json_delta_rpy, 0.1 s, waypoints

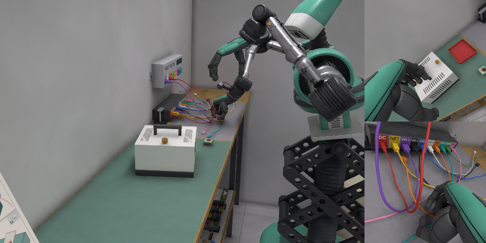R 473 -105 21, 16 15 -97, 68 -73 0, 7, tips 18 31 107, 18 63 108, 6 43 74, -10 40 66, -22 39 60. L 373 332 307, 0 0 -100, -100 0 0, 61, tips 15 -9 125, 21 -85 126, 4 -85 125, -12 -86 122, -27 -87 110. Base. Camera 210 1541 538, 24 -92 -30, -97 -26 1

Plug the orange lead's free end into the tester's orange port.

{"right": {"position": {"x": 5.3, "y": -11.9, "z": -13.4}, "rotation": {"roll": -0.1, "pitch": -0.4, "yaw": -0.8}, "thumb": {"thumb_x": -0.4, "thumb_y": 0.4, "thumb_z": 0.7}, "index": {"index_x": 0.0, "index_y": -0.1, "index_z": -0.1}, "middle": {"middle_x": 0.5, "middle_y": -0.2, "middle_z": 0.3}, "ring": {"ring_x": 0.0, "ring_y": 0.0, "ring_z": 0.1}, "little": {"little_x": 0.1, "little_y": -0.1, "little_z": 0.0}}, "left": {"position": {"x": 0.1, "y": -0.3, "z": 0.1}, "thumb": {"thumb_x": 0.1, "thumb_y": 0.3, "thumb_z": 0.0}, "index": {"index_x": 0.0, "index_y": 0.6, "index_z": 0.0}, "middle": {"middle_x": 0.0, "middle_y": 0.4, "middle_z": 0.0}, "ring": {"ring_x": 0.0, "ring_y": -0.2, "ring_z": 0.0}, "little": {"little_x": 0.0, "little_y": -0.1, "little_z": 0.0}}, "base": {"forward": -0.1, "left": 0.4, "turn_left": 0.0}}
